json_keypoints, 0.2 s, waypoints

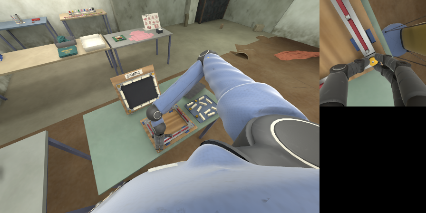R 372 -136 49, -3 1 -100, -92 39 3, 10, tips 0 -19 175, 15 13 177, -15 13 178. Base. Camera 125 -35 871, 56 -24 -80, -39 -92 0
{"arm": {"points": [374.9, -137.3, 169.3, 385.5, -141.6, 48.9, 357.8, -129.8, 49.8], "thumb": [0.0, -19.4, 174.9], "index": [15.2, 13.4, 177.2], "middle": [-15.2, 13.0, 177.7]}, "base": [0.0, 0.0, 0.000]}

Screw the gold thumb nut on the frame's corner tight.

{"arm": {"points": [376.3, -137.5, 169.1, 381.6, -140.6, 48.8, 364.9, -129.7, 49.5], "thumb": [0.0, 15.9, 155.4], "index": [15.2, -14.8, 162.8], "middle": [-15.2, -15.9, 163.0]}, "base": [0.1, 0.1, 0.001]}
